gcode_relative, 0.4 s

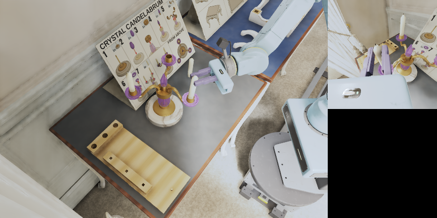R 613 26 286, 95 32 -6, 32 -95 4, 17. Camera 708 526 878, 0 -55 -84, -100 1 -1

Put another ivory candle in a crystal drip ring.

G91 G1 X0.8 Y0.0 Z-17.8 A0.0 B0.0 C0.0 S0.2
